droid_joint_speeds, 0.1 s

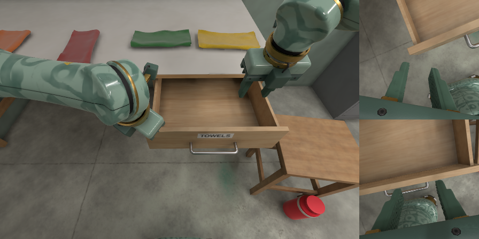R joints 133 44 -115 118 -110 88 -136, 502 -190 927, 19 0 -98, 1 -100 1, 49. L joints 102 30 -90 133 105 -118 105, 438 89 874, 37 1 -93, -54 -81 -23, 31. Torso joints 204. Base. Head 0 54. Camera 201 0 1226, 58 0 -81, 0 -100 0

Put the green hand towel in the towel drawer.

[-0.06, -0.21, 0.06, 0.05, -0.11, -0.03, 0.32, 0.55, 0.10, 0.32, 0.11, -0.06, 0.15, 0.15, 0.20, 0.72, 0.000, 0.000, 0.000, 0.00, 0.00, 0.00]
